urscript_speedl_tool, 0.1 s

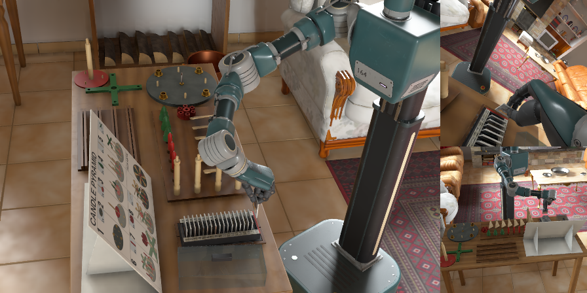R 148 1035 1070, 5 100 2, 99 -5 15, 0, tips 15 39 124, 23 53 125, 7 53 125, -10 43 56, -22 42 51. Base. Camera 1155, 3 63 78, 100 -5 0

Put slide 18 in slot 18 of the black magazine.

speedl(in_tool([-0.018, 0.002, 0.092, 0.09, 0.16, -0.16]), a=5)
rq_move(255)
set_thumb([0.000, 0.000, 0.000])
set_index([0.000, 0.000, 0.000])
set_middle([0.000, 0.000, 0.000])
set_ring([0.000, 0.000, 0.000])
set_little([0.000, 0.000, 0.000])
set_base([0.000, 0.000, 0.00])
